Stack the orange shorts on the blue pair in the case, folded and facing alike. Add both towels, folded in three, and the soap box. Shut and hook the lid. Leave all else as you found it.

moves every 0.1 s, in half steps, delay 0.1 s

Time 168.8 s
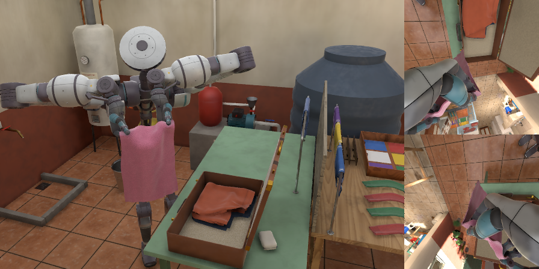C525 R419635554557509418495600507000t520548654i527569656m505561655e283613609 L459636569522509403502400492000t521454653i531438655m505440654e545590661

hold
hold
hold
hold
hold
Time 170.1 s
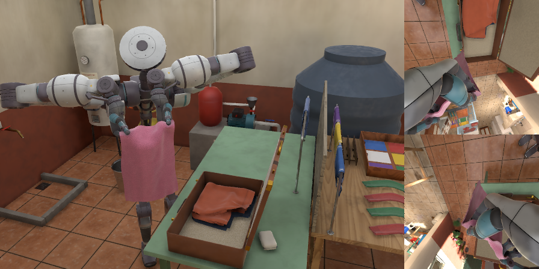C525 R419635554557509418495600507000t520548654i527569656m505561655e283613609 L459636570522509403502400492000t521454653i531438655m505440654e545590661

hold
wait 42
R509500500500502500500 L512500496500502500500
R521500501500506500500 L525500492500504500500
R537500501501510502500 L543500487500506500500
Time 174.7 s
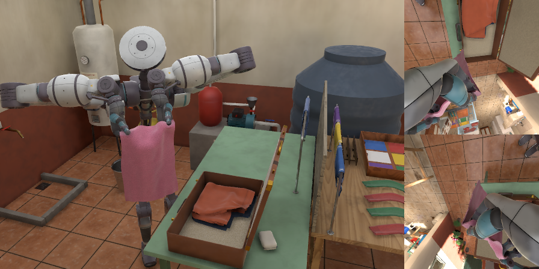C525 R420635554555509417496600507000t520548654i527569656m505561655e285611607 L461636569521509403502400491000t521454653i531438655m505440654e547592662

R549500499501512502500 L556500482503508501500
R557500497503514501500 L564500476503510501500
R557500497503518501500e581454460 L565502473503512501500
R557500497503518501500e589452463 L563502469502512499500
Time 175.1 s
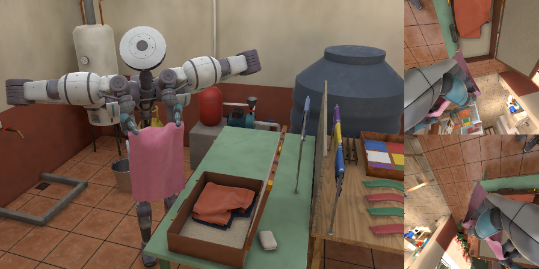C525 R429636554548510413496599509000t520548654i527569656m505561655e295606601 L471636565515510402501401490000t521454653i531438655m505440654e554596668

R557500497501518502500 L562500468502512499500t504469487
R555502494501516502500 L560500469502510499500
R554504492504516503500 L559504467503510501500
R554504490503518501500 L557502466501512502500
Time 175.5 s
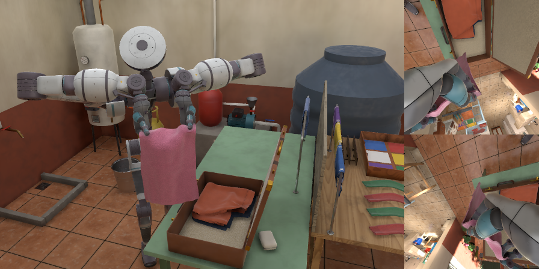C525 R442636552536512407496599511000t520548654i527569656m505561655e318596592 L485636557507513401500401487000t521454653i531438655m505440654e563604677

R554504488503518501500e586472480 L556502464501512502500e521520527
R554504488501518502500 L557502466502512499500
R552500487501516502500 L554502465502512499500
R554506483503516501500 L554506461503510501500
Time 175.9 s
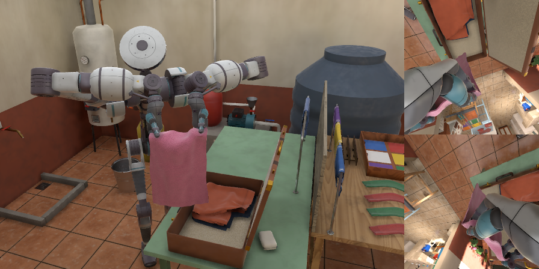C525 R452637550525513404496599513000t520548654i527569656m505561655e332592589 L495637550499514401499401486000t521454653i531438655m505440654e566607681

R557508479503518501500 L555510454503510501500
R561512475503518501500 L557514445502510499500
R561516475503518501500e590496491 L558522443502510499500e502518490
R560520476502518499500e589500494 L554524443502510499500e501516484
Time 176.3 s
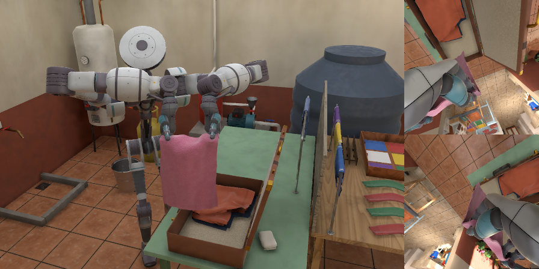C525 R463639545512516402498599516000t521548654i527569656m505561655e350591586 L506639540492516402499401484000t521453653i531438655m505440654e568612682

R553520477502518499500e579504495 L547526446502510499500e497518481
R545524479502518499500 L538530451502510499500
R535524480503516501500 L528530454502508499500
R521530484503514501500 L516534465504508500500
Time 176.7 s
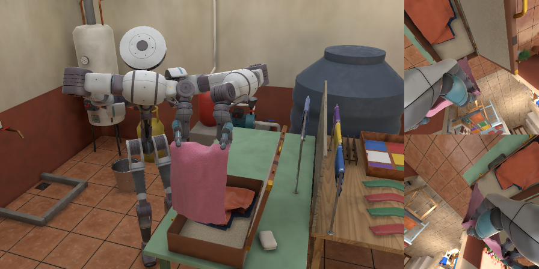C525 R473643541499518402500598518000t521548654i527569656m505561655e367592584 L515645529484518403497402482000t521453653i531438655m505440654e567616678

R509532486504510500500 L505536475
R499540489504506500500 L495542482504502498500
R495548491504502498500 L492550484504502498500e492510480
R494560489504500498500 L493560486504500500500
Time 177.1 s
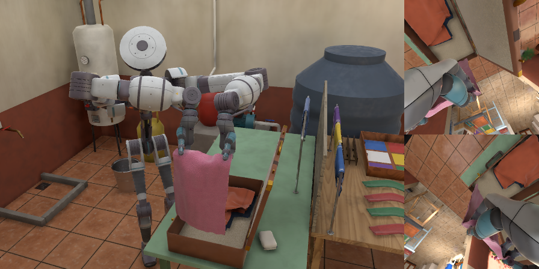C525 R475653538492521403501598521000t521548654i527569656m505561655e374597582 L516655523481521404496402479000t521453653i531438655m505440654e566620672

R495568487506498499500e500532487 L495566487504500500500
R495568487e498530488 L499568489506500499500
R496562488504500500500e501528488 L500562491
R496548493 L499546494502500499500
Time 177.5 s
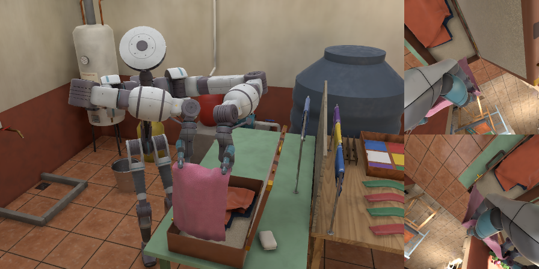C525 R474666535493524403502597524000t521548654i527569656m505561655e374603580 L515668521481525405495403476000t521453653i531438655m505440654e565624669

R496540497504500500500 L497540499
R499518498 L498518501502500499500
R499506498
hold
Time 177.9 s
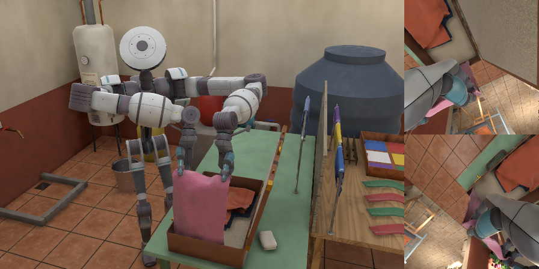C525 R474672534493526404502597526000t521548654i527569656m505561655e374606579 L515674521481526405495403475000t521453653i531438655m505440654e564627668

hold
hold
hold
L502500499
